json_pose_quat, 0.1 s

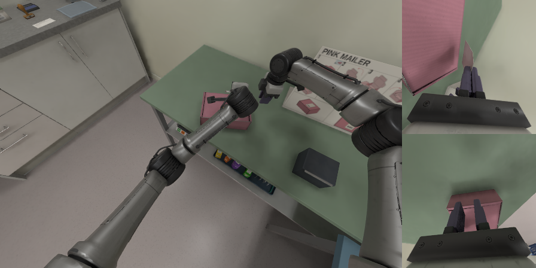R 655 -286 145, -1 1 -100, -100 9 1, 22. L 646 -144 188, 81 -10 -57, 57 -6 82, 0. Base. Head 0 62. Camera 225 0 606, 47 0 -88, 0 -100 0
{"right": {"position": [0.655, -0.286, 0.145], "rotation": [0.000, -0.673, 0.739, 0.004], "gripper": 0.022}, "left": {"position": [0.646, -0.144, 0.188], "rotation": [0.348, 0.663, 0.589, 0.303], "gripper": 0.000}, "base": [0.000, 0.000, 0.000], "head": [0.002, 1.081]}

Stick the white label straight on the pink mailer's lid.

{"right": {"position": [0.673, -0.284, 0.141], "rotation": [0.000, -0.666, 0.746, -0.002]}, "left": {"gripper": 0.003}, "head": [0.005, 1.080]}
